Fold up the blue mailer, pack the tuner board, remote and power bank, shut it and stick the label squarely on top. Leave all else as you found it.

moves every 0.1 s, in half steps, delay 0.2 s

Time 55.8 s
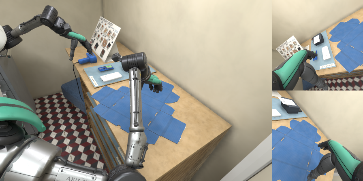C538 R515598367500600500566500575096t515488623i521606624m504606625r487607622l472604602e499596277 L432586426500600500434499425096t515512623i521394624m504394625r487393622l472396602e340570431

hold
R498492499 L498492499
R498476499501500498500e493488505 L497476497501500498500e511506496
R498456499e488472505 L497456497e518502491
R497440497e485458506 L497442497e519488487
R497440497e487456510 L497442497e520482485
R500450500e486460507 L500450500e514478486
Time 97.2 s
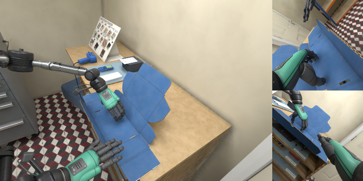C538 R475630304527593526568462563029t556604574i527642599m504654601r483645598l460623585e388621221 L479638372524596515441502581071t515496624i521411625m504411626r488410622l472408608e373584397

hold
hold
R505504504
R506504505
hold
hold
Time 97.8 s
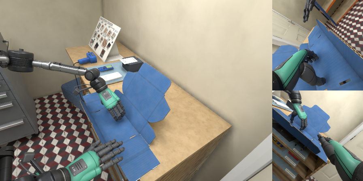C538 R475630304527593526568462563029t556604574i527642599m504654601r483645598l460623585e388621221 L479638372524596515441502581070t515496624i521411625m504411626r488410622l472408608e373584397

hold
Rt501499501i500499501
Rt514488507i498493506m500496504
Rt523461524i497482515m500484514r501493507l501498503
Rt508433540i496474518m500474518r503483514l505493508 Lt508493501
Rt470414542i496476514m500464517r504475517l509487513
Rt441422525i498486507m500473511r503477514l510486513
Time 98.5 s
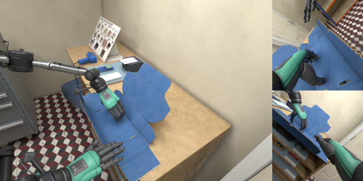C538 R475630304527593526568462563039t575580590i524625614m504643612r483640603l461622587e388621221 L479638372524596515441502581070t515496624i521411625m504411626r488410622l472408608e373584397

Rm500482504r502484508l506491507
Rt473477498m500492501r501488505l503495503
Rt490492497l501498502
R507506504t496499499i500499500m500496500r500493501l501498501 Lt508493500
R523514503499500502500
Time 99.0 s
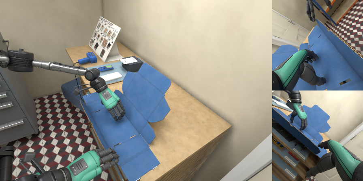C538 R475630304527593526568462563096t519491624i521605624m504608625r487611620l471605602e388621221 L479638372524596516441502581070t515496625i521411625m504411626r488410622l472408608e373584397

R536522501496500502500t499504501i500498500m500496500r500496500l501498501
R538520492495500503500t500507502m500499500r500497500
R531514481t500502501i500504499m500499500r500499500
R523508472497498503500t500503500i500501499m500496500r500497500
R514506470t500502500m500495500r500495500
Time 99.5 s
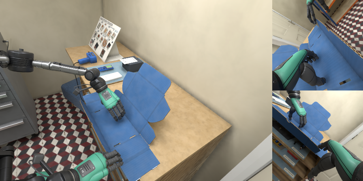C538 R480633303526593524568464564093t515492624i521598627m504603625r487603621l472602603e393621221 L479638372524596515441502581070t515496624i521411625m504411626r488410622l472408608e373584397

R503504474i500497499m500495500
R496508483501498498500i500496499m500495500r500495500l500497502
R487520500t500501500i500496500m500496500l500494503 Li501507500
R484532516501498498500m500499500r500495500l500494503
R481544536503496497500t500509501i500492501m500496500l500495502
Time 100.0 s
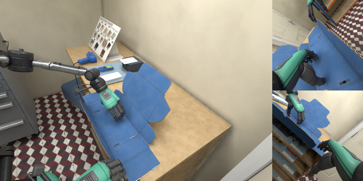C538 R482635296525594524567465565084t515497626i521596625m504596625r487596621l472600605e392619215 L479638372524596515441502581070t515496624i521411625m504411626r488410622l472408608e373584397

R488544547t500501500i500497500l500501500
R513520544503498500500t500502499l500498501
R534492538502500501500i500501500
R540480543497498503500t500502500
R536478548491498508500t500506501i500496500m502497500 Li500507501
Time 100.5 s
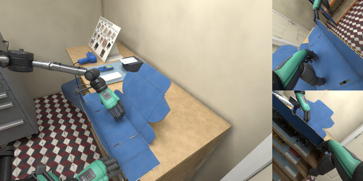C538 R480642303527593527565462566076t515500625i521591626m502591625r487592621l472596607e390620219 L479638372524596516441502581070t515496624i521411625m504411626r488410622l472408608e373584397

R527472548486498517500t500513501i500493500m501495500
R516464547482500524500t500518500i500491500m500494500
R503460547484504529500t500496499i500505499m500502500
R493462546484510529500t500491499m500503500r500498500l500499500e566496565 Li500507500
R484468544487514525500i500510499e562490548
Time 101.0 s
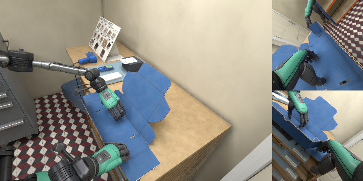C538 R487634315514597518569477569054t515515625i521582626m504586625r487592621l472593608e410624236 L479638372524596515441502581070t515496624i521411626m504411626r488410622l472408608e373584397

R481472539491516521500t500499500i501502500m500498501r500496500l500497501e553488530
R481484533495516512500m500497500e538490513
R482494532499514504500t500504500i500495500m500496500r500496500l500495501e525492505
R484500529500512500500t500504500i500494500m500496500r500496500
R487502525500510500500i500494500m500495500r500495500l500495500
